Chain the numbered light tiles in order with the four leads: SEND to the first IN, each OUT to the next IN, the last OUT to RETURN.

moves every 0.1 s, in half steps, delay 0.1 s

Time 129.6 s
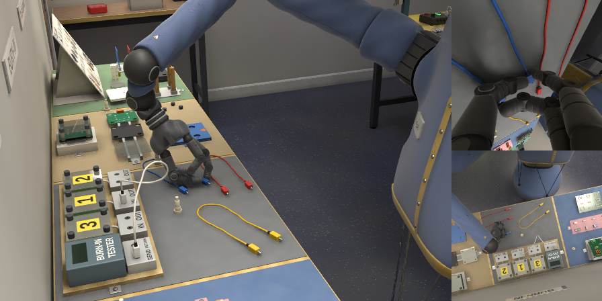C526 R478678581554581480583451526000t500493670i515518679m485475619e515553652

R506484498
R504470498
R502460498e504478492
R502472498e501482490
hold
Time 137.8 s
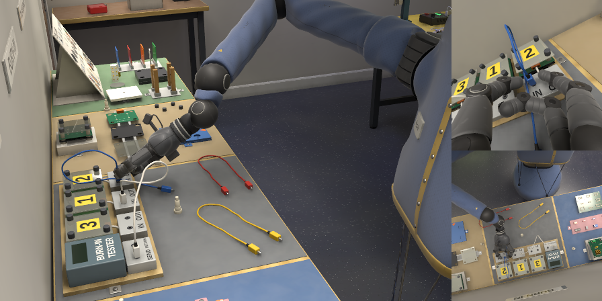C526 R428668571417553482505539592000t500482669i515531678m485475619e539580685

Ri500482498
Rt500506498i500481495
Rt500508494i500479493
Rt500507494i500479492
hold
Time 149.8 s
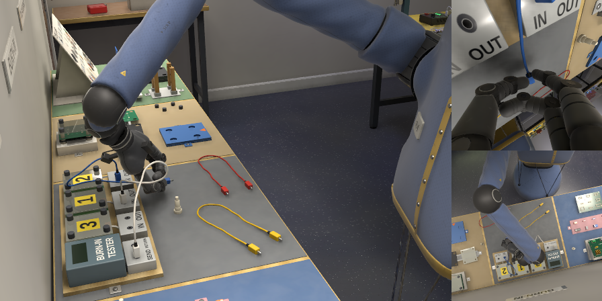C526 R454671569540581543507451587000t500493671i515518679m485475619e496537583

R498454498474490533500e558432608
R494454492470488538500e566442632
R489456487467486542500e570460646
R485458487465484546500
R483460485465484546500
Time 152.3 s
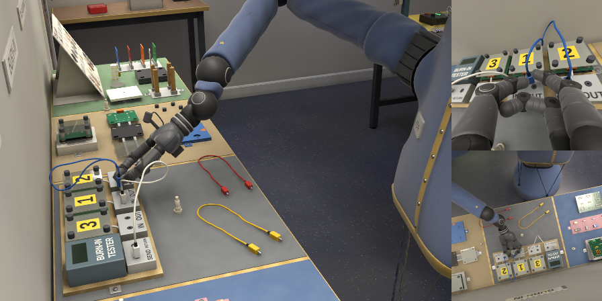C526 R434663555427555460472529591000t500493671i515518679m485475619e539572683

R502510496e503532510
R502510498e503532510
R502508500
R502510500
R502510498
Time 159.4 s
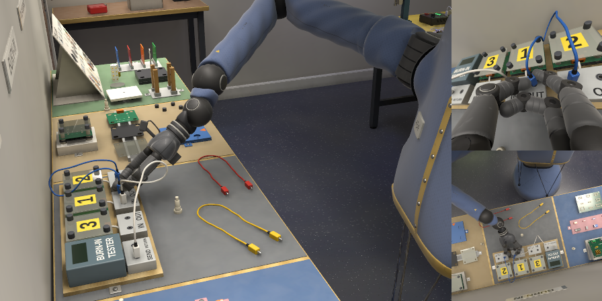C526 R433668554430556455474538589000t500497668i515520679m485475619e539580685

R504512500501500510500
R506514500502500508500
R504516500
R502514500
hold
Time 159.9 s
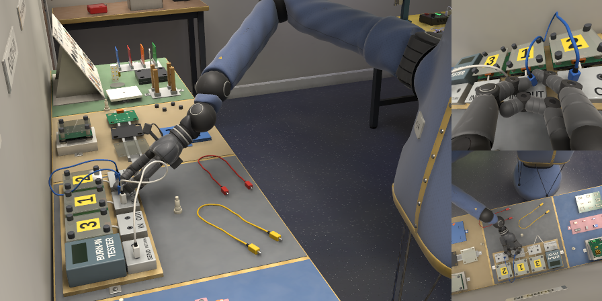C526 R433669554427552456471536589000t500497668i515519679m485475619e539583686

hold
R502502502
R504494502
R502494500
hold
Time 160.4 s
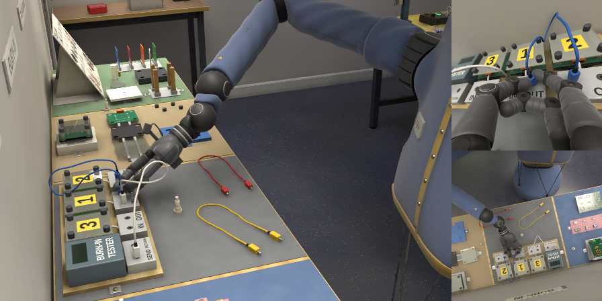C526 R433669554427552456471535589000t500497668i515519679m485475619e540583686

hold
Rt500479505i500515500
Rt500484501i500511498
Rt500485500i500511497
Rt500491499i500509499
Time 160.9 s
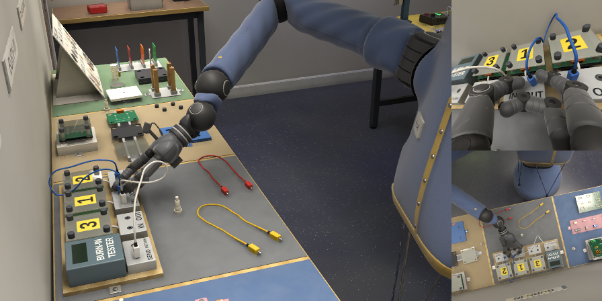C526 R433669554427552456472536589000t500486670i515526678m485475619e540583686

Rt500496499i500503501
Rt500501500i500500502
Rt500506498
Rt500510496i500498500
Rt500505499
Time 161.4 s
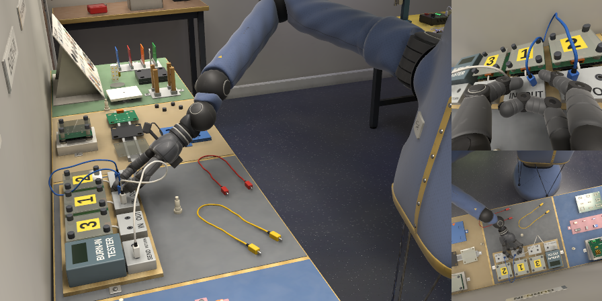C526 R433669554427552456472536589000t500482668i515532679m485475619e540583686

Rt500499503
Rt500495504
Rt500496503
R506494500
R519478513t500499500
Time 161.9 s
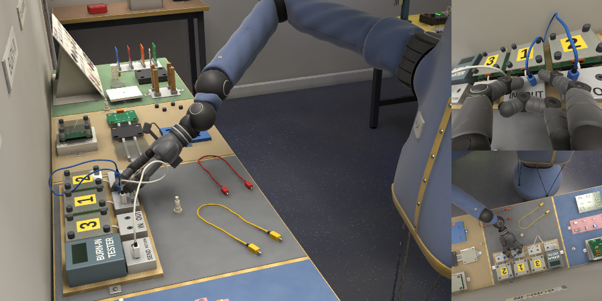C526 R433669554427552456472536589000t500483669i515531678m485475619e540583686

R535458526498502498500
R546440529491504485500e556474531
R551430521486506471500e553458525
R545436513480512459500e537454512
R540452506477516451500t500500501e524462505
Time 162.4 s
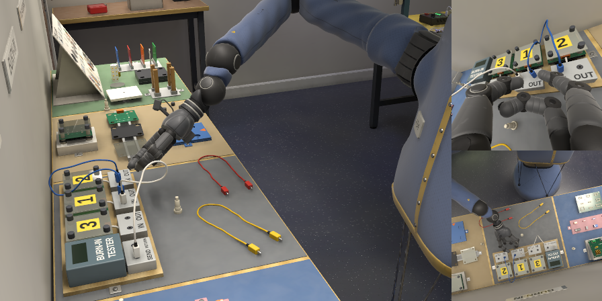C526 R443657560431556454478544587000t500483669i515531678m485475619e551577693

R540466504477518447500e516464501
R546474507479518445500e512468499
R548480507481520443500e506474496
R548486507483522443500e500480494
R548492505487524443500e494482492
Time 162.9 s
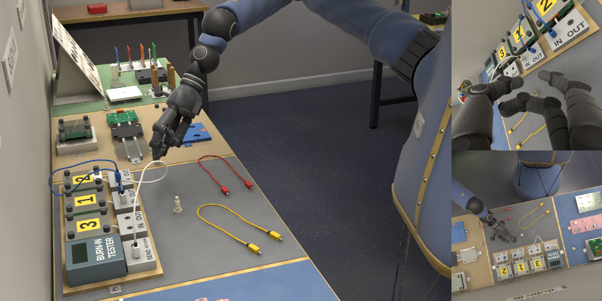C526 R456649563458575450524563574000t500483670i515531678m485475619e556568693

R546498505491526443500e487484487
R544498505495526444500e485480487
R546500505497526446500e483484485
R546502505499528446500e479486483
R544504505501528444500
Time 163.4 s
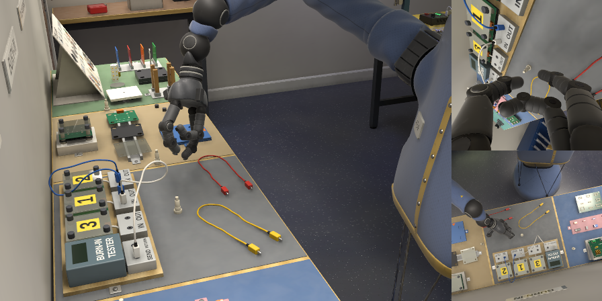C526 R468649565484585450566547559000t500483670i515531678m485475619e554563690

R544508505505528444500
R544514505509528446500
R542518504513528447500e462490472
R540524504515530447500e458488466
R536532502519530449500e452494463
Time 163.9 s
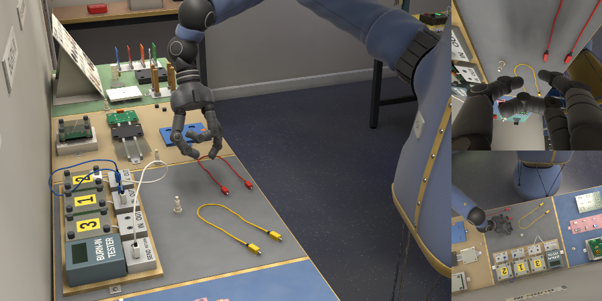C526 R482654568518588456594498534000t500483670i515531678m485475619e546560685

R532536504521526451500
R528538502521524455500
R522538501520520463500
R518536501516514473500
R518534501511510483500
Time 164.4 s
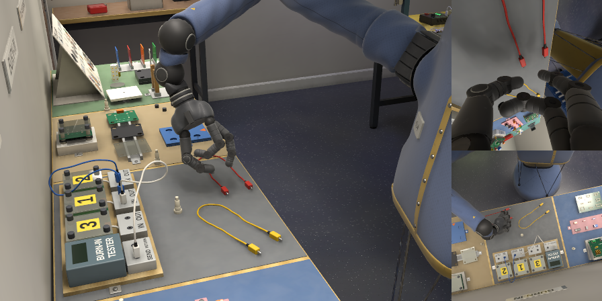C526 R490664569544582464589456508000t500483670i515531678m485475619e533561675

R512520501507504490500
hold
hold
hold
R502512496500502502500
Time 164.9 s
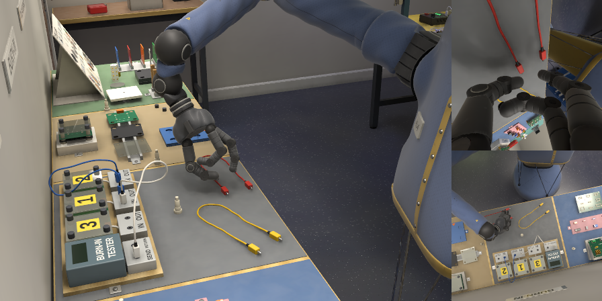C526 R492668570548581465587450503000t500483670i515531678m485475619e529563672

R502524494500504502500
R502528494
R502528494500502502500e496514502
R502526494e496510500
R502522498
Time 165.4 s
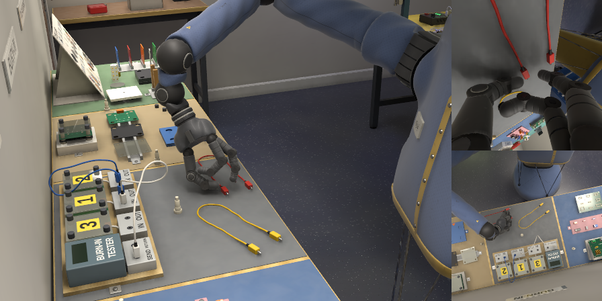C526 R492675569546581464587451502000t500483670i515531678m485475619e529567673

R502516498
R502510498t500500499
R504510498t500499496
Rt500495497
Rt500492498
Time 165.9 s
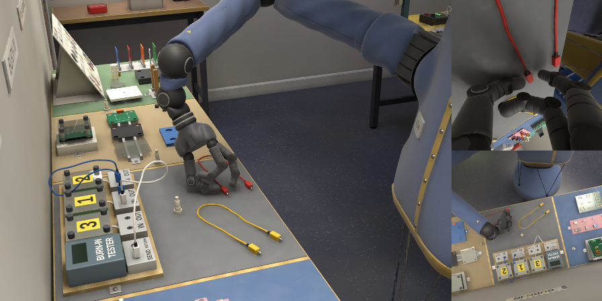C526 R491678568545582464588453502000t500487665i515531678m485475619e528568673

Rt500493498
Rt500493502i500490500
Rt500504505i500482498
Rt500512507i500482497
Ri500481496
